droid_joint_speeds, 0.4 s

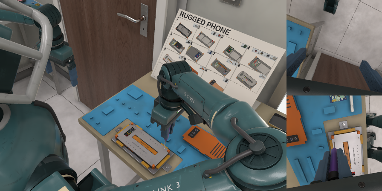R joints 133 39 -124 115 -62 74 149, 394 -164 947, 0 0 -100, -100 -6 0, 14. L joints 132 63 -108 132 117 -93 77, 305 231 982, 0 1 -100, -18 98 1, 110. Torso joints 291. Base. Camera 15 -401 1495, 55 49 -68, 68 -73 3

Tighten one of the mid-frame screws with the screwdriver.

[-0.13, 0.08, 0.23, -0.02, -0.07, 0.18, -1.39, 1.00, 0.00, 0.00, 0.00, 0.00, 0.00, 0.00, 0.00, 0.00, 0.001, 0.000, 0.000, 0.000]
